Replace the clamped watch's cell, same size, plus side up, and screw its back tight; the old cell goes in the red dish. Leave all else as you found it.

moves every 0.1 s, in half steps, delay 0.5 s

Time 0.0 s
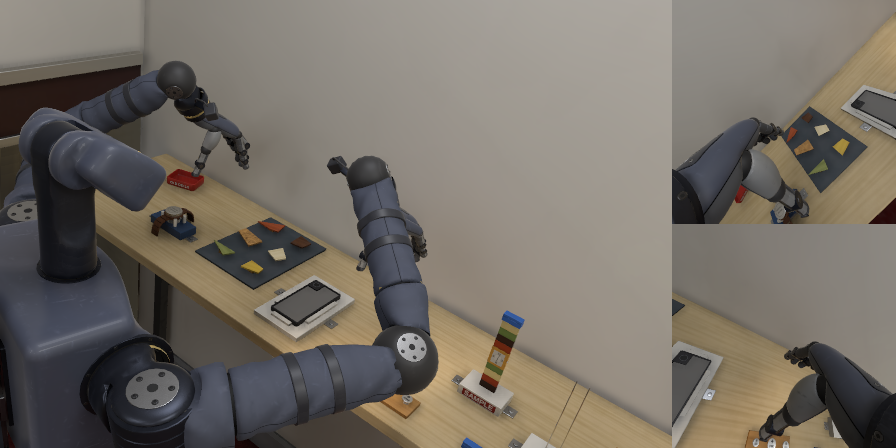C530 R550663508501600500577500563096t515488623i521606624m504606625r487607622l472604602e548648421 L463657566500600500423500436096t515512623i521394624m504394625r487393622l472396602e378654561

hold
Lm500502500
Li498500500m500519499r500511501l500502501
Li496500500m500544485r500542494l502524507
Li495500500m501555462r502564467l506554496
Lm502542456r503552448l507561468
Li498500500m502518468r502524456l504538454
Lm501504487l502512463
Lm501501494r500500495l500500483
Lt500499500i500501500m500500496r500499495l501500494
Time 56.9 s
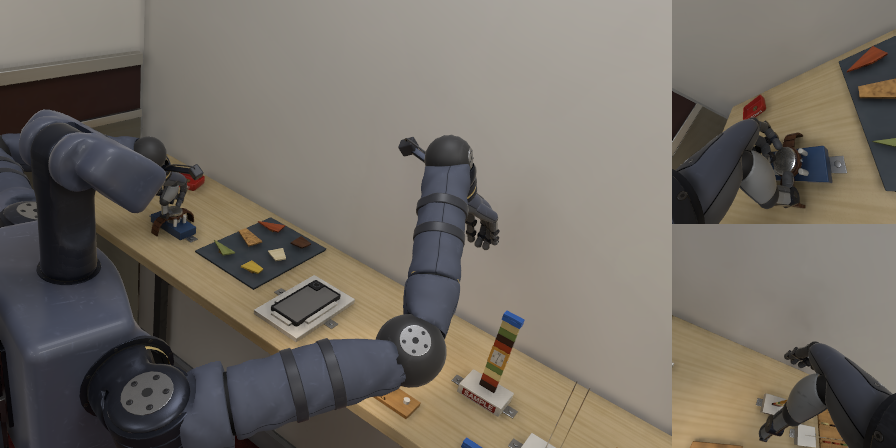C530 R577645499500600499577500563096t515488623i521606624m504606625r487607622l472604602e547639416 L434706594500600500475500403022t517480606i517428608m506457574r490460566l478461560e350660547

L500500500499584498500m500500497r500500497l500500498
L503500501500586500500m500500497l500500498
L503500501500588500500
L502500499500596500500m500500497r500499498l500499498e553506540
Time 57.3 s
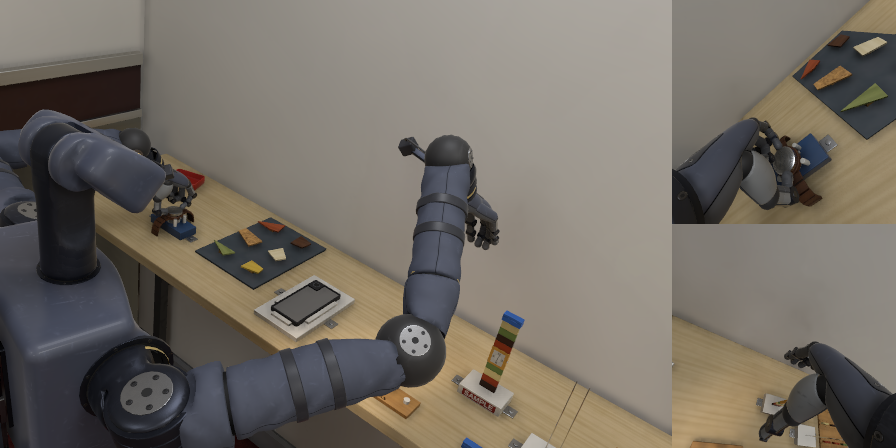C530 R577645499500600500577500563096t515488623i521606624m504606625r487607622l472604602e547639416 L434706594499600500427499432021t516478606i517429607m506457571r490460562l479461556e345659543

Re502496499 L502500499502604499500e569498546
L502500499502608499500
L502500499500608500500m500499498r500499498l500499499
L502502499500594500500
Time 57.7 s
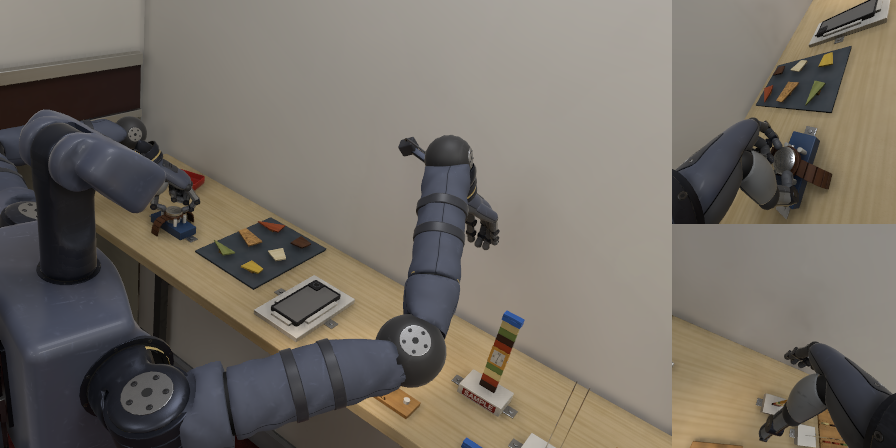C530 R577645499500600500577500563096t515488623i521606624m504606625r487607622l472604602e547639416 L434706595499600500401499488020t517478606i517429607m506457567r490460559l479461554e347659545

Re499500498 L502502499500576500500e571496526
L501502497501550502500i501509497m500499499r499498499l500499499
hold
hold
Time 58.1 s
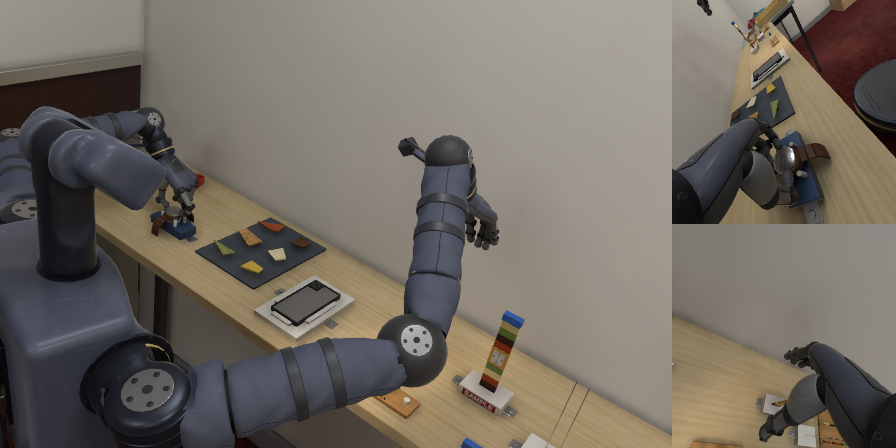C530 R577645499500600499577500563096t515488623i521606624m504606625r487607622l472604602e548639415 L434706594500600500420500560020t516478607i517429608m506457564r490459558l479460552e361660554

Lt500493498i501508498
L500502500501494502500t500497499i500504499
L500502500501470502500t500501500i500499500
L500502500500442500500t500502500i500498500
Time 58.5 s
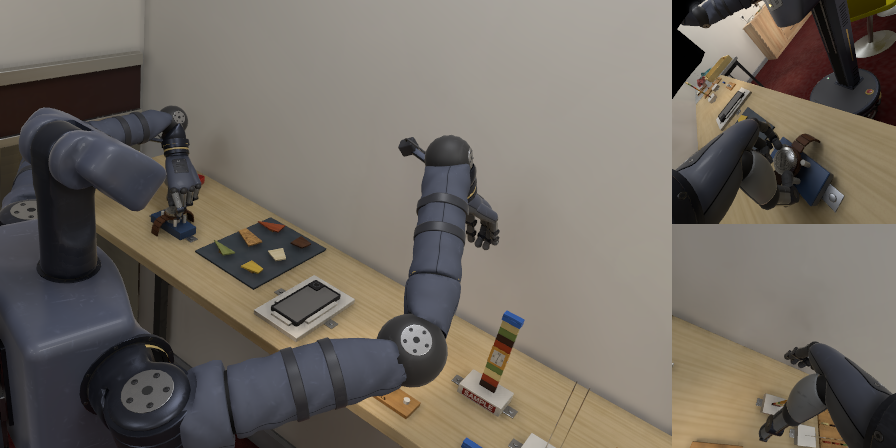C530 R577645499500600499577500563096t515488623i521606624m504606625r487607622l472604602e547639415 L434706594501600500457501590021t517478606i517429608m506455563r490458556l478458551e376660560

L497502499500418500500t499503500i499496500
L496500500500402500500t498504500i499496500
L497498499500394500500
L498498501502392499500t501502500i500498500m500501504r500501502l500501501
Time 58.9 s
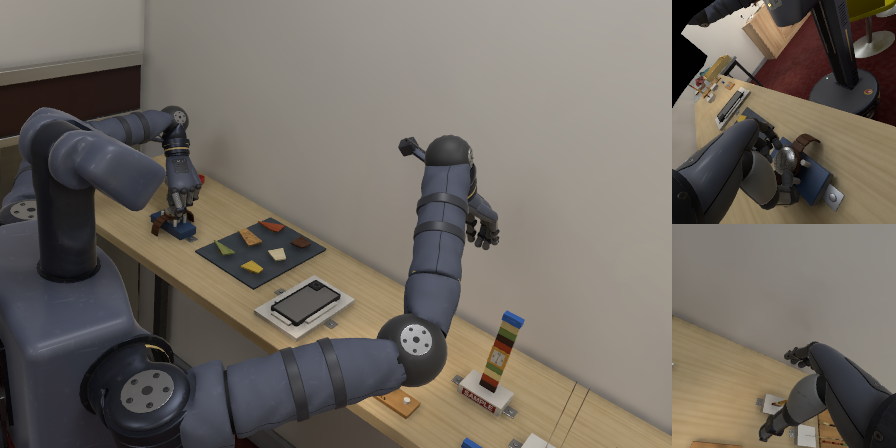C530 R577645499500600500577500563096t515488623i521606624m504606625r487607622l472604602e547639415 L435706594500600500453500588021t517479607i517429608m506455562r490457556l478458551e376660560

L498500501502398499500t501500500m500501506r500500504l500501503
L497498499502406499500r500501504l501503505
L499498498502412499500m500500506r500502506l501502506
L499498498501414497500m500500506r500501504l501501503
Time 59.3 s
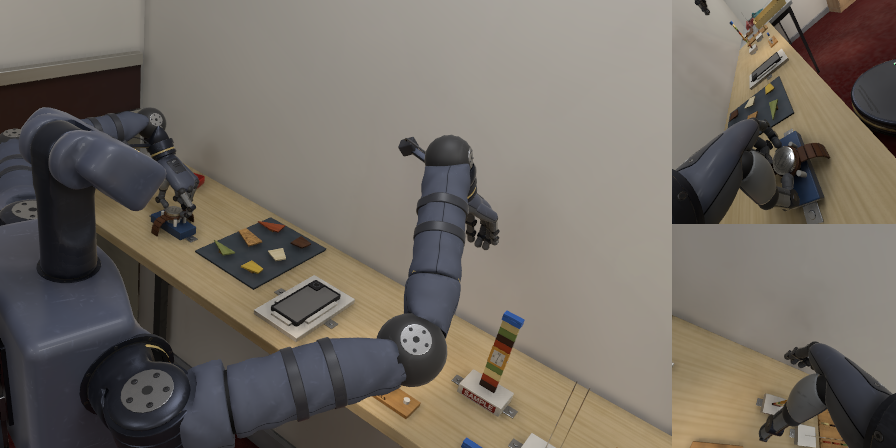C530 R577645499500600499577500563096t515488623i521606624m504606625r487607622l472604602e547639415 L434706595499600500410499544027t515482607i516425608m506455562r490457556l478458551e362660555

L500498500501414497500r500499503l501500502
L500500500500412500500r500500502l501500502
L500500500500410500500m500500501r500500502l500500502
L500500500500416500500l500500502
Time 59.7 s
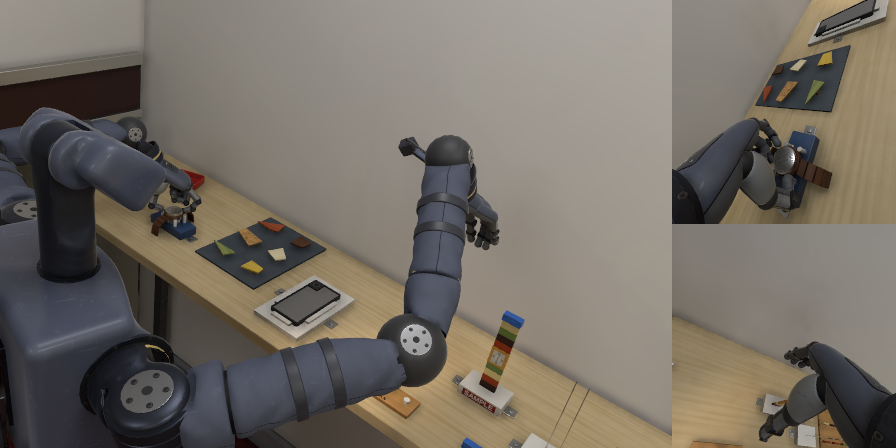C530 R577645499500600499577500563096t515488623i521606624m504606625r487607622l472604602e547639415 L434706595499600500404499472028t516483607i516424608m506456568r490458560l478460554e347659545

L500500500500424500500t500499500i500502500r500501502
L500500500500450500500t501495500i500505500
L500500500500478500500t501495500
Li501505500
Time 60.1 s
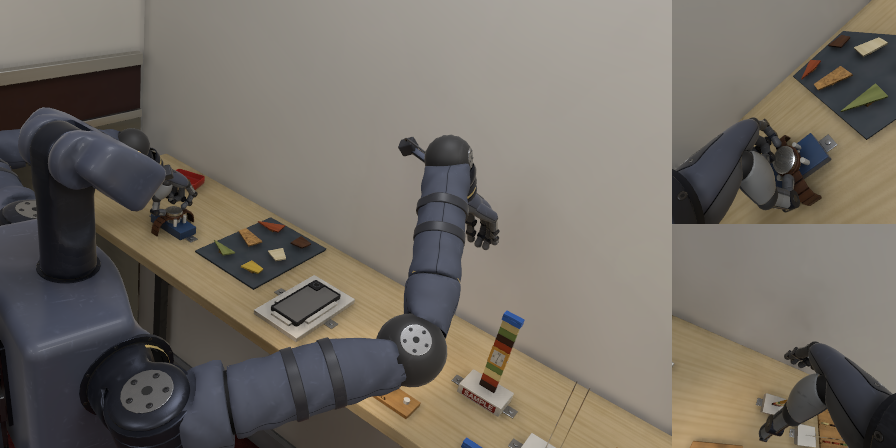C530 R577645499500600499577500563096t515488623i521606624m504606625r487607622l472604602e547639415 L434706594500600500433500426028t516483607i516424608m506456573r490458564l479461558e344658543

L500500500501502502500t500501500i500502500
L500500500501522502500t500500499i501503499r500500499
L502500499498550501500t500496499i501505498m500500497r500500497l500500498
L500500500498570501500t500493498i501507497l501500497e465498475
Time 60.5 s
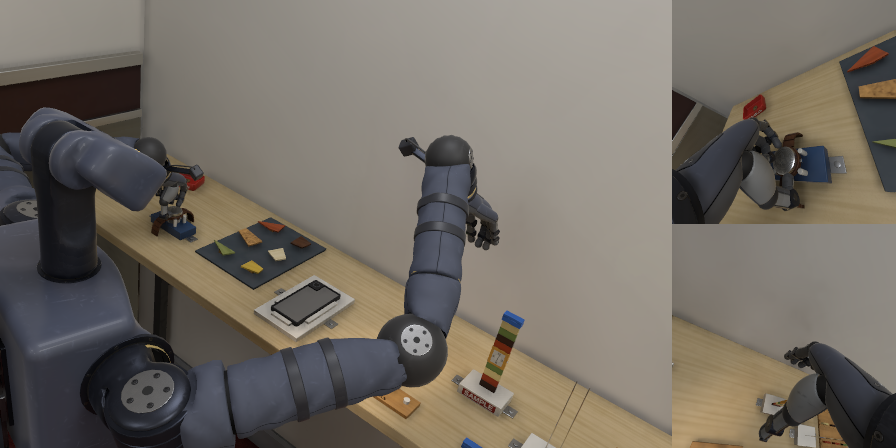C530 R577645499500600499577500563096t515488623i521606624m504606625r487607622l472604602e547639415 L434706594501600500481500402024t516480607i516427608m506456574r490460566l479461560e350660547

L500500500499580498500m500500497r500500497
L500500500499584498500t500492498i501509497m500500497r500500497l501499497
L500500500502584499500m500500497r500500497
L500500500502584499500m500500497r500500497l501499498
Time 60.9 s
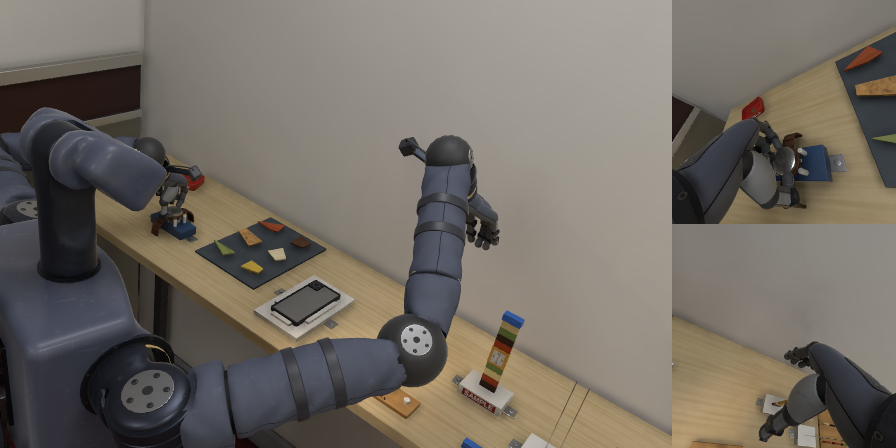C530 R577645499500600499577500563096t515488623i521606624m504606625r487607622l472604602e547639415 L434706594500600500471500404022t517480606i517429608m506456574r490460566l479461560e349659547

L500500500500586500500t501493498m500500497r500500497l500500498
L501500502500588500500
L503500501500592500500m500500497r500499497l500500498
Re500498500 L502500499500600500500e560502543
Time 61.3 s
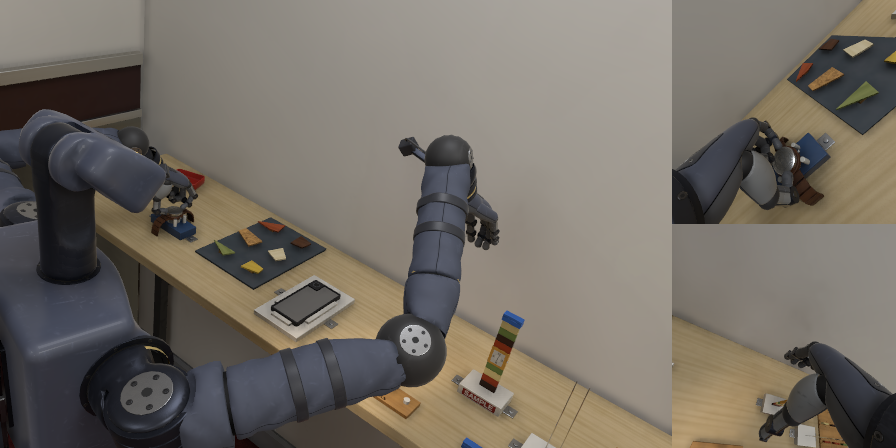C530 R577645499500600500577500563096t515488623i521606624m504606625r487607622l472604602e547639415 L434706594499600499422499437021t516478606i517429607m506456569r490460562l479460556e344659543

L502500499499606498500
L502500499500608500500m500499498r500499499l500499499
L501502497500602500500
L501500497500588500500
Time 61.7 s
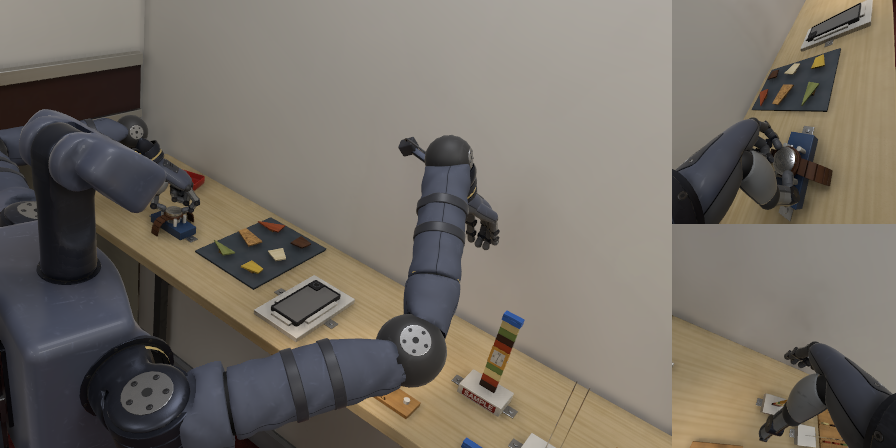C530 R577645499500600500577500563096t515488623i521606624m504606625r487607622l472604602e547639415 L434706595499600500401499488021t517478607i517429607m506456566r490460559l479460554e348660546

L501500497500564500500t500495498i501506498e559498522
L499500498501534502500t500499500i500501500m500500501
L499500498501502502500t500501500i500499500
L500502500501466502500t500503500i500497500
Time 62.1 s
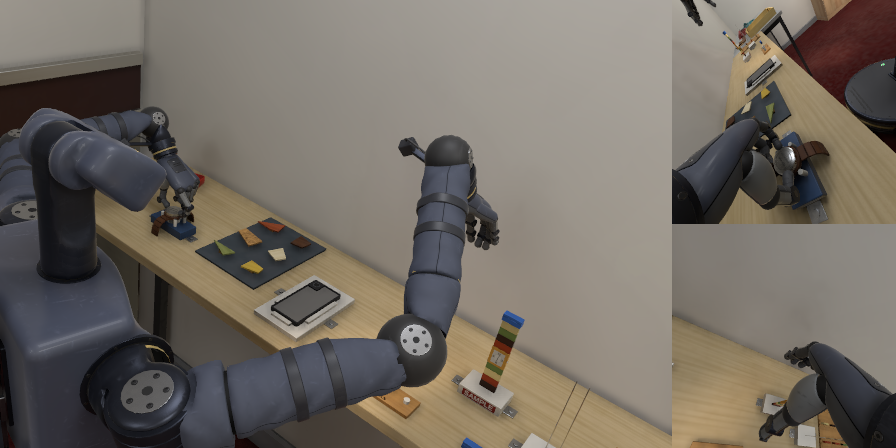C530 R577645499500600500577500563096t515488623i521606624m504606625r487607622l472604602e547639415 L434706594500600500426500567021t518479607i517429608m506455563r490459557l478459552e364660556

L498502501500438500500t499504500i499496500
L496500500500414500500t499504500
L497498499500398500500t499502500i499497500m500501501r500501502l500501501
L497498499500392500500i500498500m500501505r500502503l500500503
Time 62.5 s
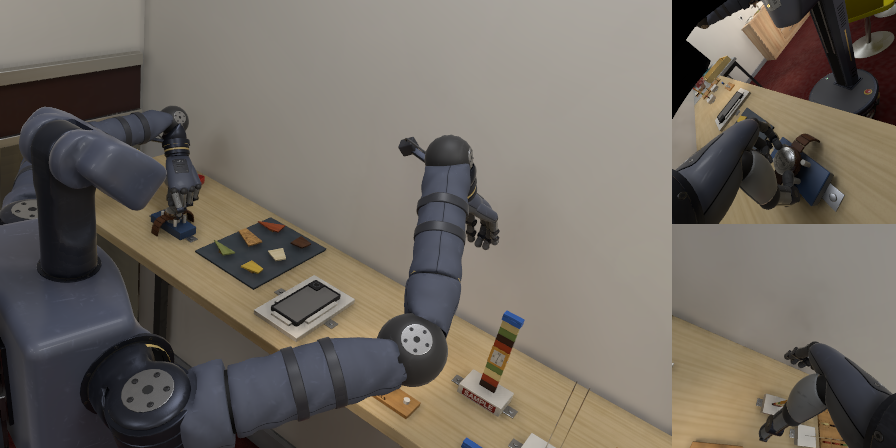C530 R577645499500600499577500563096t515488623i521606624m504606625r487607622l472604602e547639415 L435706594500600500456500590022t518479607i517429608m506455563r490458557l478459552e376660560

L498498501502394499500m500502507r500501506l500501503
L498500501502402499500m500501507r500500504l501501506
L499500498502408499500m500500505r500501503
L499498498500412500500m500500503r500500502l501501504e464500473
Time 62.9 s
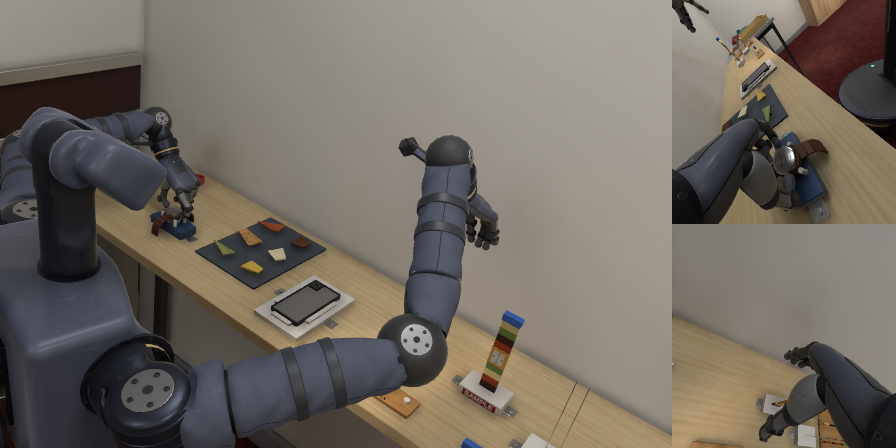C530 R577645499500600499577500563096t515488623i521606624m504606625r487607622l472604602e547639415 L434706595499600500418500557028t517483607i516425608m506455564r490458557l478459552e365661556

L499498498499414498500m500500502r500500502l500500502
L500498500501414497500r500500502
L500500500500412500500r500500502
L500500500500412500500
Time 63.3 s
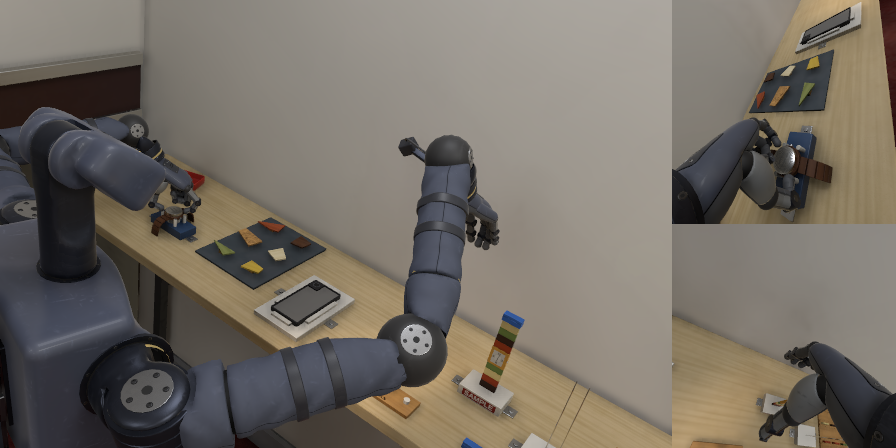C530 R577645499500600499577500563096t515488623i521606624m504606625r487607622l472604602e547639415 L434706595499600500401499485028t517483607i516423608m506457571r490460562l479461557e349659547

L500500500500418500500
L500500500500428500500t500496500i500504500
L500500500501454502500t500494500i500505500
Li500505500
